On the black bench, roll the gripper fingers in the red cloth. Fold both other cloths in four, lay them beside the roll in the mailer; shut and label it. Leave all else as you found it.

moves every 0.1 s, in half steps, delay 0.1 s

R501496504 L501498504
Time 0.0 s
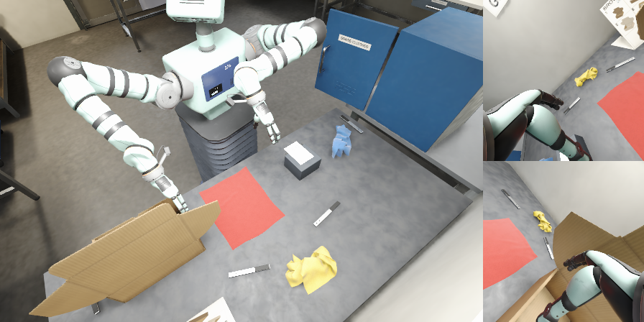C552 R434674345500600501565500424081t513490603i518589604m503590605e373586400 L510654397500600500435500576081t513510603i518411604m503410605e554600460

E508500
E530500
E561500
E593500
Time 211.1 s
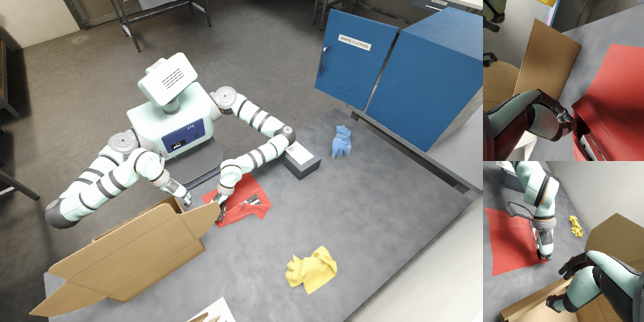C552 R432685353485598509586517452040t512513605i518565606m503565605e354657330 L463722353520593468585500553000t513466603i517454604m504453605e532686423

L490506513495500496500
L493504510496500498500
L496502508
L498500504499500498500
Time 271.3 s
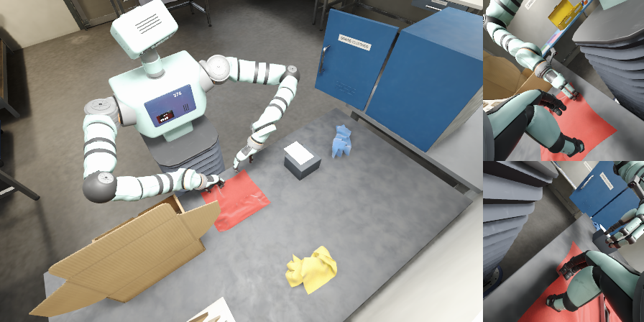C552 R453727388500600500585500553040t512513605i518566605m503566605e390638339 L488706402500600501582500557055t513494605i518427605m504427605e540651477

R496500501t500491500i500508500m500508500 L496510505500482500500t500496500i500503500
R494500499t501496500i500503500m500503500 L496510505499482498500t501491500i500506500m500504500
Rt501489499i501509499m500509499 L496510505499480498500t500498500i500501500m500501500
R496498501500502500500t501490499i501509499m500509500 L495510504500480500500t500494500i500504500m500503500
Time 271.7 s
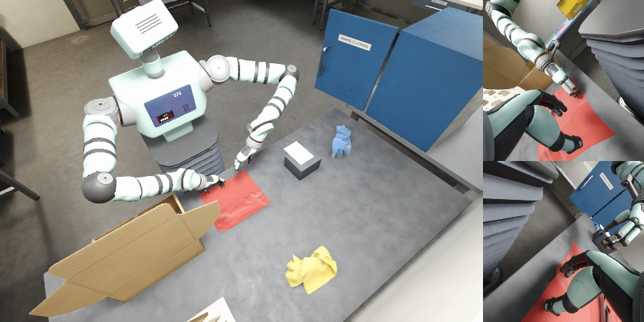C552 R453728388500600500585500553053t513506605i517573605m503572605e389638339 L488709403500600500573500568044t513487605i518432605m504430605e540652480

R494486499500504500500t501490499m500509500 L495510506500482500500t499503500i500499500m499500500
R494472499500506500500t500498500i500503500m500503500 L495510506500482500500t500502500i500501500m500501500
R493468498500510500500t500503500i500498500m500498500 L495510506500480500500
R489472496500514500500t499505500i499494500 L496510505500480500500t500500499
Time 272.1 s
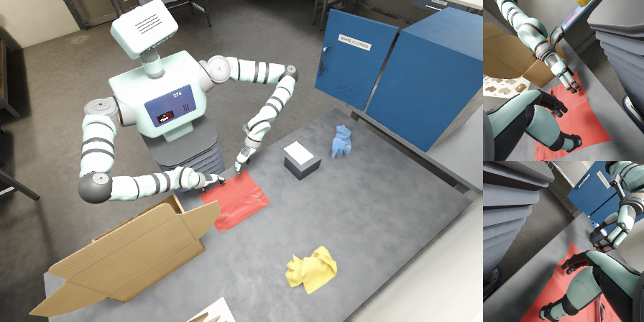C552 R452724387500600500587500550068t513499604i518580605m503580605e388636338 L487711404500600500564500577045t513489605i518432605m503431605e539654482

R486482495500524500500t500503500i500497500m500498500 L496510505500480500500t500499500i500501500m500502500
R487490493500530500500t500508501i500494501m500497500 L494510505500480500500i500502500m500503500
R487494493500534500500t500504500 L494510505499482498500t500496500i500503500m500501500
R487496493499534498500t500506500i500493500m500495500 L496510505499482498500t500498500i500502500m500502500
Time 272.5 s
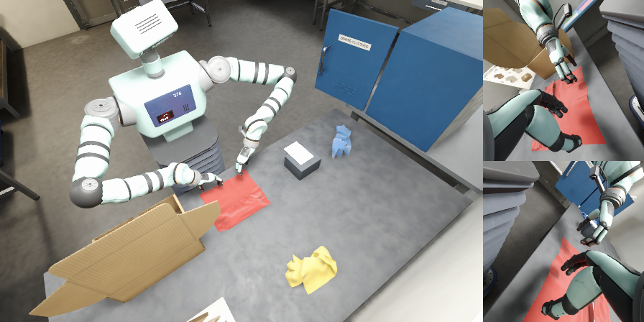C552 R450721386499600500596501529056t513506605i518573605m503576605e378642337 L487714405500600500550500587042t513488605i518434605m504433605e538658485

R487496493499534498500t500504500m500495500 L498510507502480499500t500496500i500503500
R486494491500534500500t500505500i500496500m500495500 L496510505502480499500t500492499i500506499m500504499
R484494492500534500500i500497500m500495500 L496510505500482500500t500499500i500501500m500501500
R485496494499534498500t500504500i500495500m500495500 L495510506500482500500t500495500i500504500m500502500
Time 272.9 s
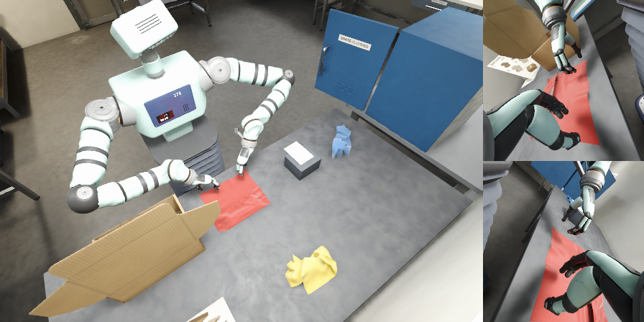C552 R447720384499600500600501503045t513511604i518568605m503570605e371649337 L486717406500600501536500593032t513482604i517438605m504436605e537662487

R487498493499534498500t500504500m500495500 L495510506499482498500t500503500i500498500
R487496493500532500500t500504500m500495500 L496510505499482498500t500502500i500499500
R489496496500522500500t500504500i500497500m500499500 L498506504500486500500
R493498498500514500500t501513498i500491499m500496499 L498502504500492500500
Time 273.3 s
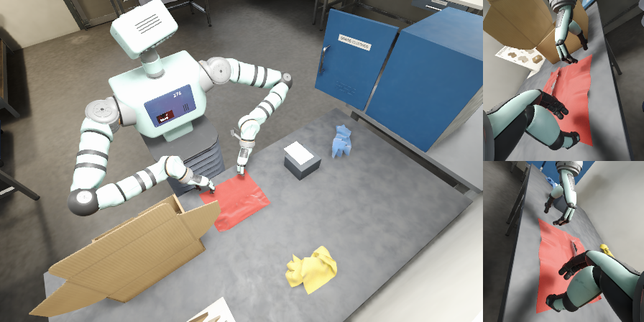C552 R444720382500600500598500481036t513515604i518564605m503565605e369655338 L486720407500600500524500597035t513484604i518437605m504436605e535666488

Rt500501500i500499500m500499500
Ri500502500
Rt499494501
hold
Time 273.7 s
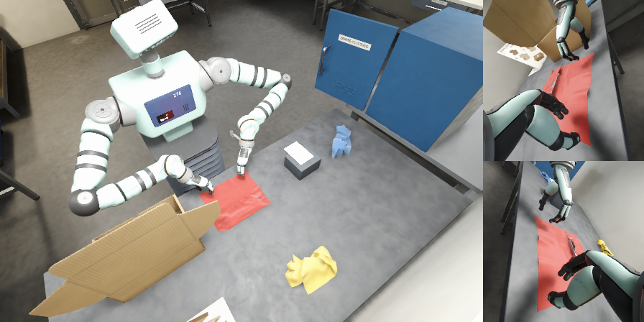C552 R444720382500600500598500478034t513517604i518563605m503564605e368655338 L486720407500600500522500597035t513484604i518437605m504436605e535667489

R497498502 L498498501
R494508499 L498508501
R490518497 L500518503t500501500
R488520497 L501520504
R488520497e494508502 L501520504
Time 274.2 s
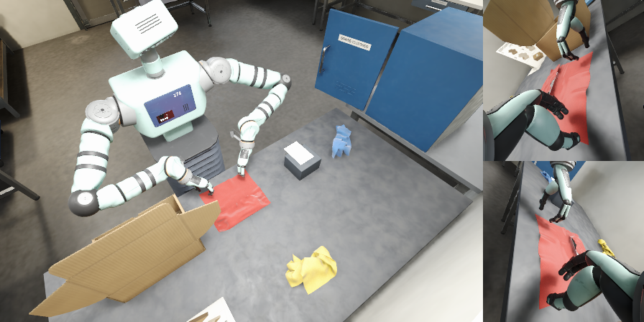C552 R443723381500600501598500478035t513516605i518563605m503564605e366657339 L486723407500600500523500597035t513485604i518437605m504436605e534668490

R493516498 L500516503
R497512500 L498512501
R498512501 L498510501
R498510501 L498510501
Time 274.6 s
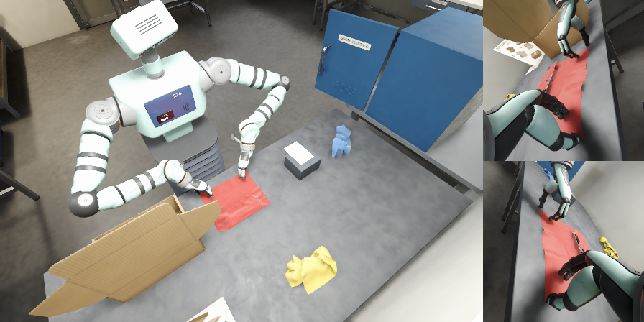C552 R442727381500600500598500478035t513516605i518563605m503564605e366659339 L486727408500600500523500597036t513485604i518437605m504436605e533671490

R498504501
hold
hold
hold
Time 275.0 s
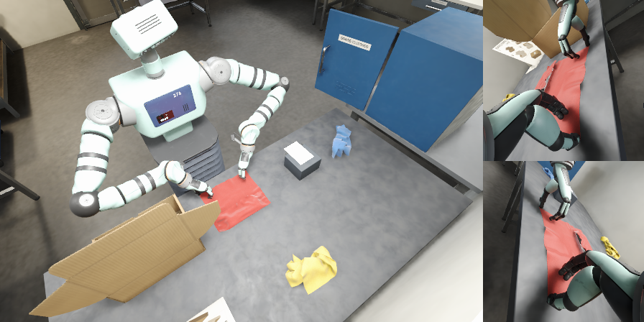C552 R442728381500600500598500478035t512516605i518563605m503563605e366660339 L486727408500600500523500597036t513485604i517437605m504437605e533671490

Rt501501500i500499500m500498500 Lt500497500i500502500
Lt501490499i500506500m500503500
Ri500498501 Lt501483497i500511498m500505499
Rm500499501 Lt501483496i500511498m500506499
Rt500502500i500499500 Lt501486497i500510498m500507499
Rt501511498i500494498m500497499 Lt500496499i500504499m500504500
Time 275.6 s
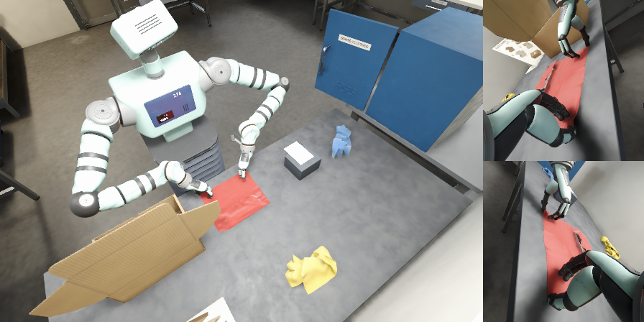C552 R442728381500600500598500478033t513516605i518562606m503562605e366660339 L486728407500600500523500597013t514470602i517447604m504442604e533671490

Rt501519495i499489497m500494498 Lt500502501i500501500
Rt501519495i499489497m500494498 Lt499505502i500498501m500501501
Rt501516495i500490498m500493498 Lt499505502
Rt501507498i500495499m500495499 Lt499506502i500496501m500499501
